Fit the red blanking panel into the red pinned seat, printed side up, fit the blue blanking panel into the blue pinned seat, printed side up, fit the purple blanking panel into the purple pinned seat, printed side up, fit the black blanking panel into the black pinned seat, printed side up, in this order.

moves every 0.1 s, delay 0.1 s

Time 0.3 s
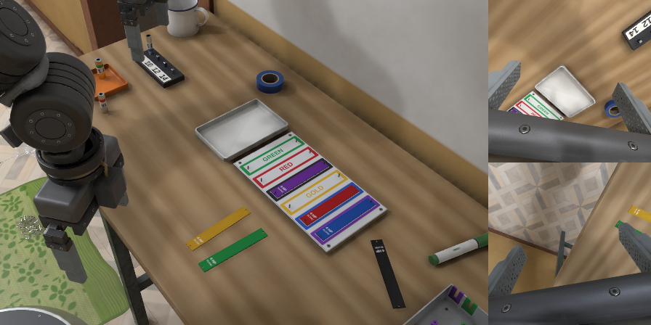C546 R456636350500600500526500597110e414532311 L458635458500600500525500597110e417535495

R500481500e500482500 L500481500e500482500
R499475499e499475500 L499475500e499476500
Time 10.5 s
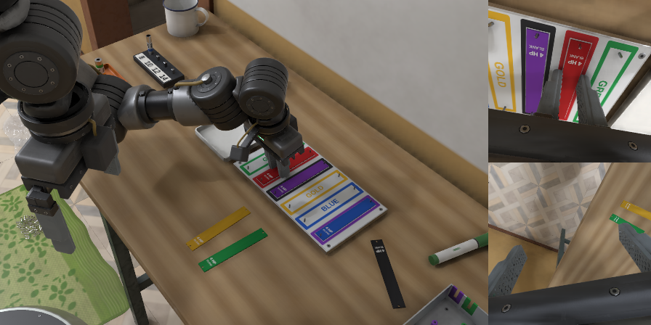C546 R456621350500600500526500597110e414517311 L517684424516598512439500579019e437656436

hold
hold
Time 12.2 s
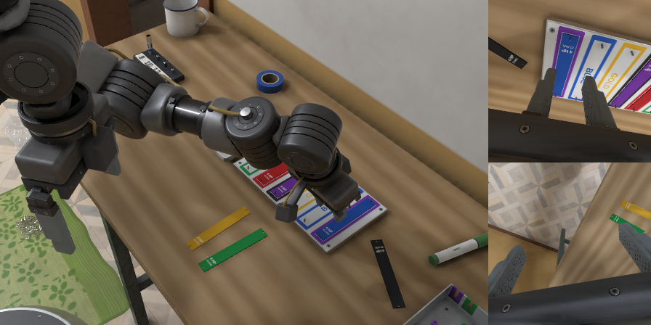C546 R456621350500600500526500597110e414517311 L537674391526594521438499579032e455635417

hold
hold
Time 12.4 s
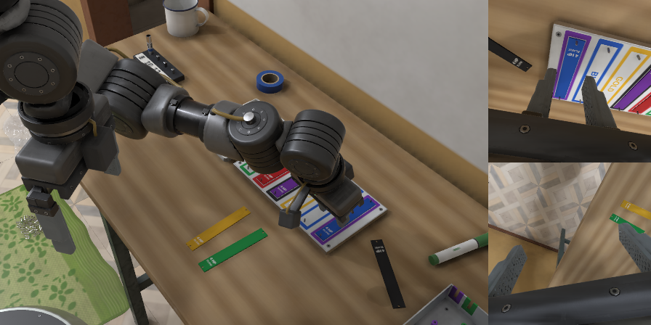C546 R456621350500600500526500597110e414517311 L538675390527594522438499579032e455633415

hold
L504506503
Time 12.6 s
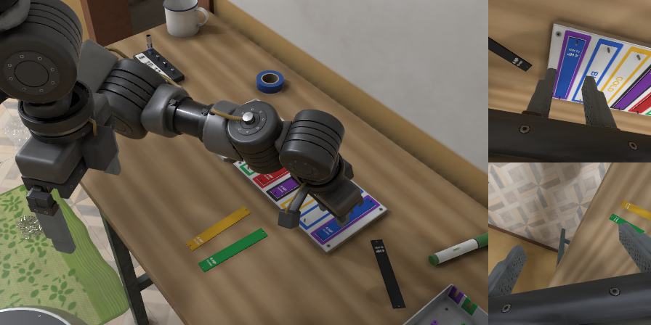C546 R456621350500600500526500597110e414517311 L538674390527594521438500579032e455633415

L508513506
L508517506
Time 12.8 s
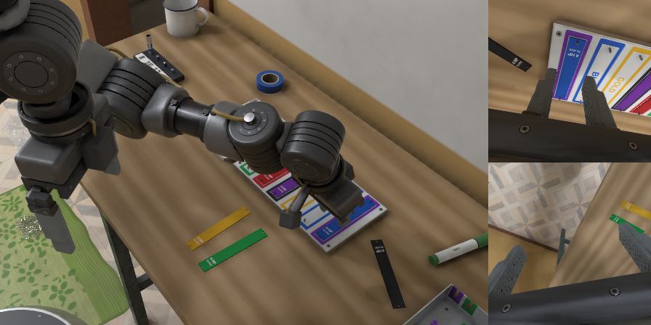C546 R456621350500600500526500597110e414517311 L539676391527594521438500579032e456633415

L506516504
L503513502
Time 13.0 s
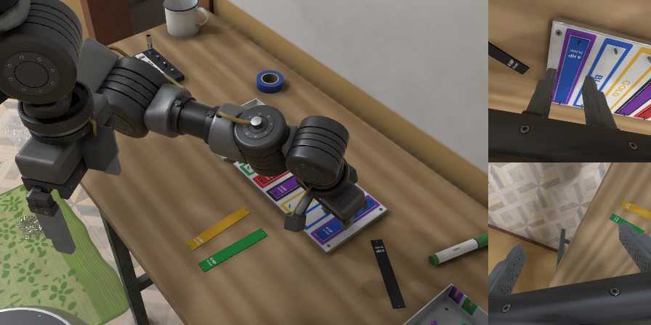C546 R456621350500600500526500597110e414517311 L540680392527594521438500579032e456632415

L501509501
L500506500
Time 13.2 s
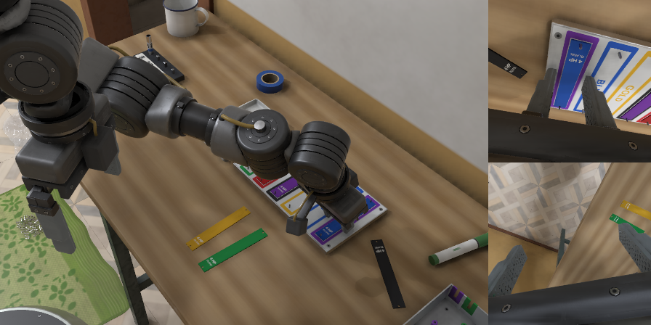C546 R456621350500600500526500597110e414517311 L541682392527594521438500579032e456632414

L500504501
hold
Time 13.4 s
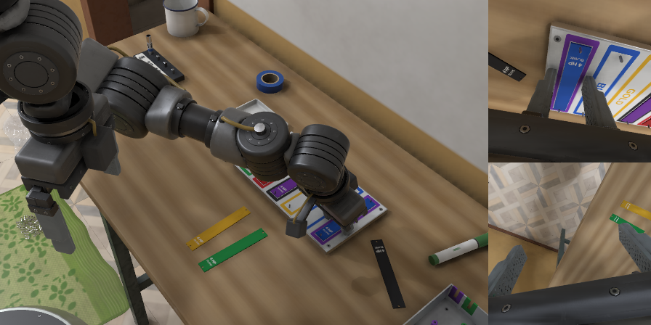C546 R456621350500600500526500597110e414517311 L541683392527594521438500579032e456632414

hold
L500500500500500500468
hold
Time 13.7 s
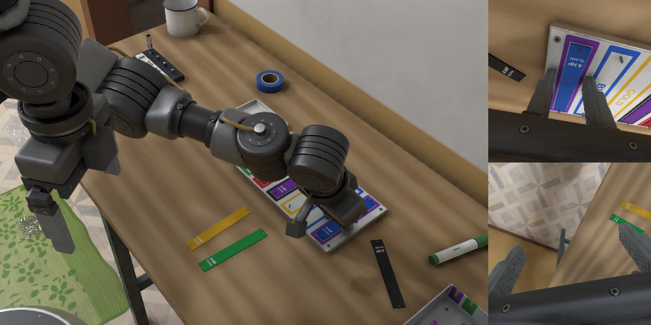C546 R456621350500600500526500597110e414517311 L541683392527594521439500579032e456632414

hold
hold
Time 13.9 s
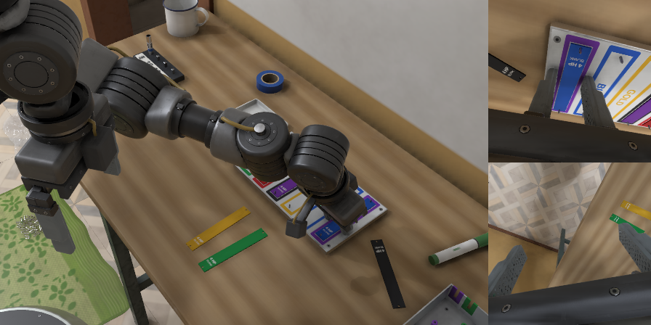C546 R456621350500600500526500597110e414517311 L541683392527594521439500579022e456632414

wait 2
L500499500
L500497500
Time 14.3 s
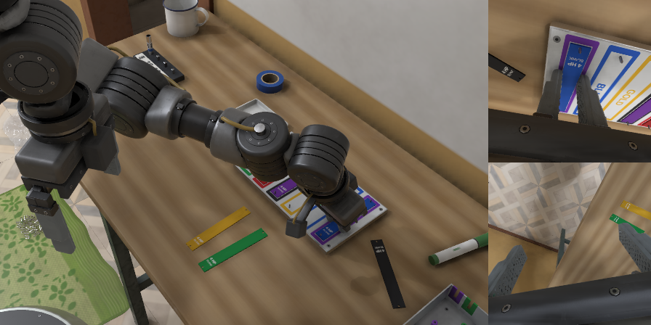C546 R456621350500600500526500597110e414517311 L541683392527594521438500579019e456632414

L500494500
L500493500
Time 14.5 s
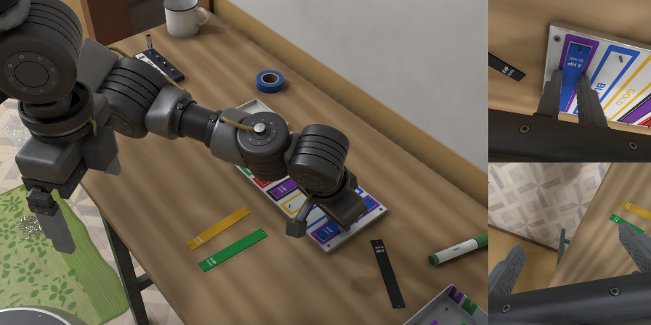C546 R456621350500600500526500597110e414517311 L541683392527594521438500579019e456632414

L500491500
L500488500
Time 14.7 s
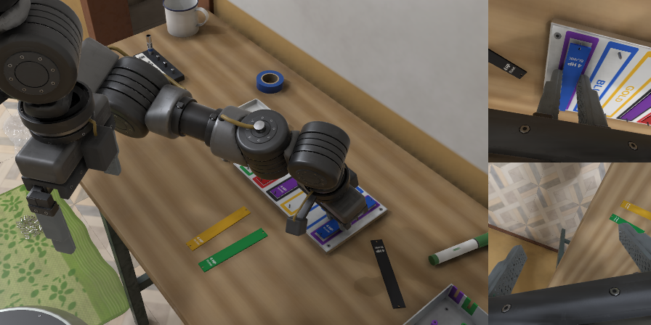C546 R456621350500600500526500597110e414517311 L541682392527594521439500579019e456632414

L496488505
L489492514
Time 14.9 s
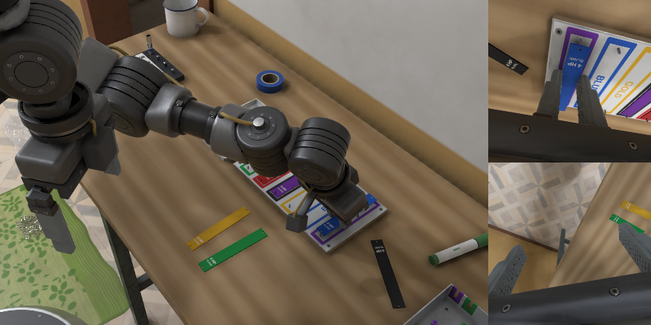C546 R456621350500600500526500597110e414517311 L541679392527594521439500579019e456632415

L484499520
L485505520
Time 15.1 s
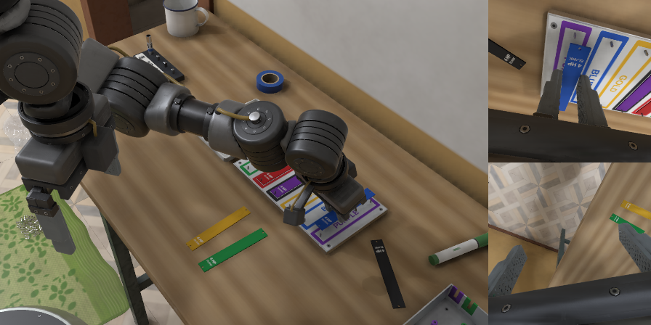C546 R456621349500600500526500597110e414517311 L539677394527594521439500579019e455635418

L489507513
L495504506
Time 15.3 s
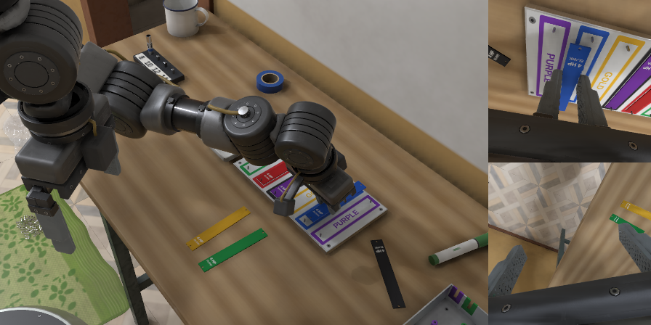C546 R456621350500600500526500597110e414517311 L536678399527594521439500579019e453639422

hold
L500500500
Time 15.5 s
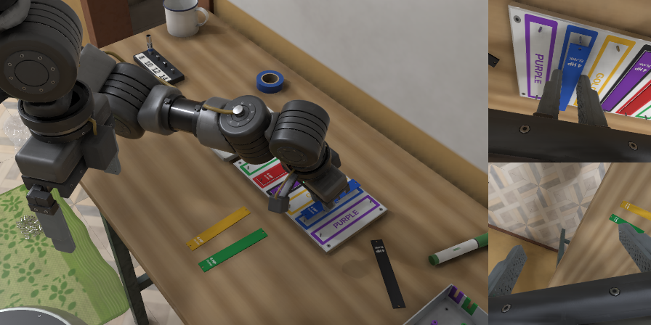C546 R456621350500600500526500597110e414517311 L535679400527594521439500579019e452641423

hold
hold
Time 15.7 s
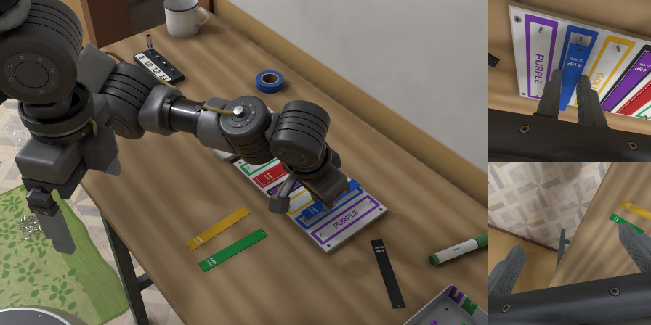C546 R456621350500600500526500597110e414517311 L535679400527594521439500579019e452641423

hold
L500502499
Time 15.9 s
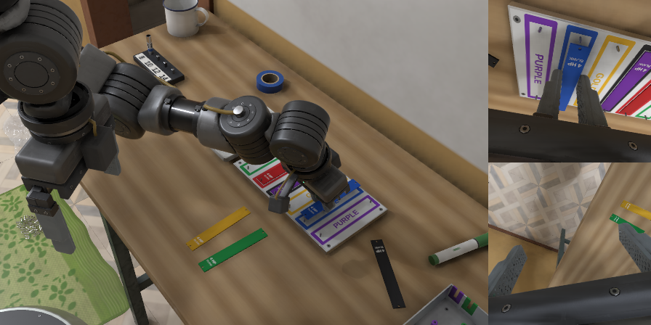C546 R456621350500600500526500597110e414517311 L535679400527594521439500579019e452641423

L500504499500500499500
L500505500
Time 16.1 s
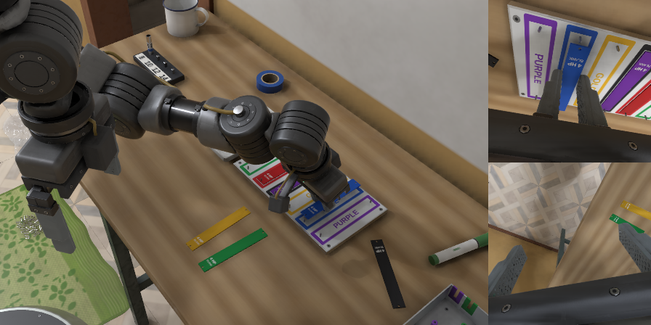C546 R456621350500600500526500597110e414517311 L535679400527594521439500579019e452641423

L500505501
L500505500
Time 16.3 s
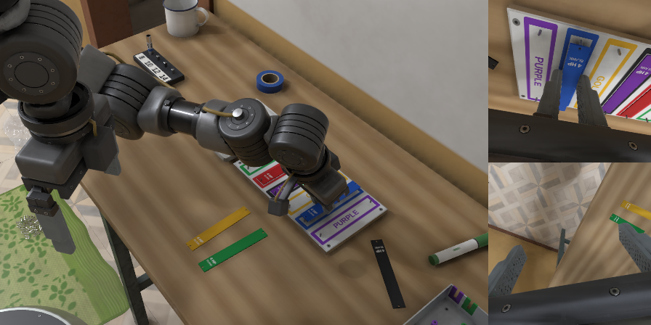C546 R456621350500600500526500597110e414517311 L535681400528594521439500579019e451642423

L499505500
L500505500
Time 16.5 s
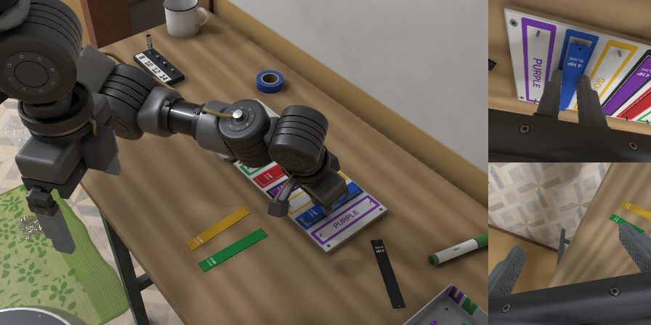C546 R456621350500600500526500597110e414517311 L535681400528594521439500579019e451642423

L500506500
hold
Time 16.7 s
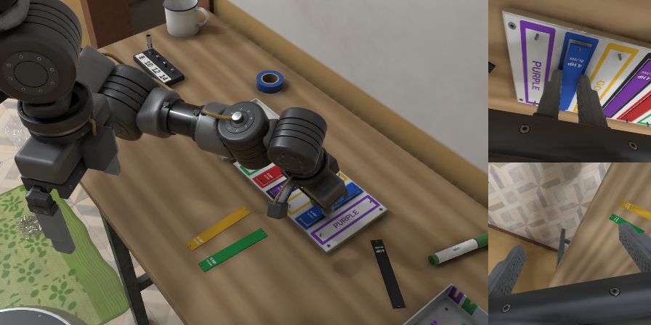C546 R456621350500600500526500597110e414517311 L535683400528594521439500579019e451642423

hold
L500501500500500500513
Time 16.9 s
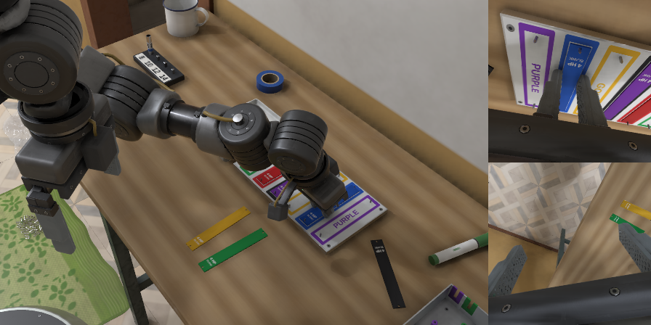C546 R456621350500600500526500597110e414517311 L535683400528594521439500579019e451642423

hold
hold
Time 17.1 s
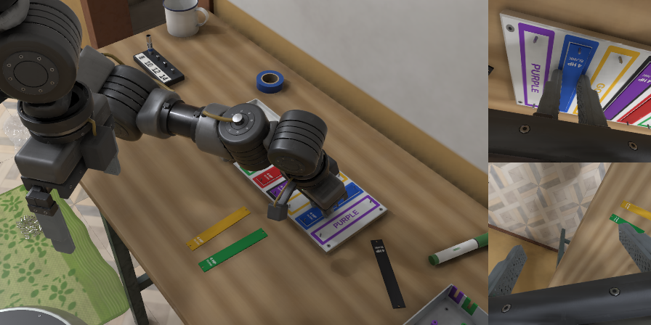C546 R455621350500600500526500597110e414517311 L535683400528594521439500579024e451642423

hold
L500500501
L500495501
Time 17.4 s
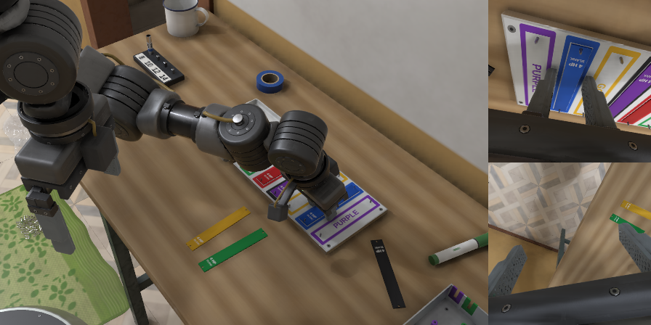C546 R456621350500600500526500597110e414517311 L535683400528594521439500579031e451642423

L499489501
L497483503
